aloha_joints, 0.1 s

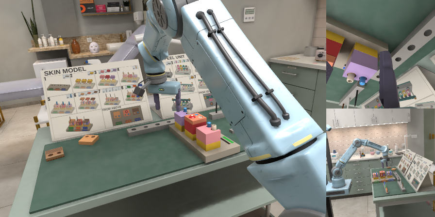R joints -19 38 -24 81 -6 73 17, 642 36 143, 5 -4 -100, 69 73 0, 65. Torso joints 488. Camera -77 265 409, 89 -30 -34, -34 -94 -7
[-0.333, 0.658, -0.426, 1.413, -0.110, 1.271, 0.289, 0.91, 0.488]

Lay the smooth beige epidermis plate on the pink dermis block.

[-0.349, 0.699, -0.318, 1.361, -0.152, 1.207, 0.102, 0.91, 0.488]
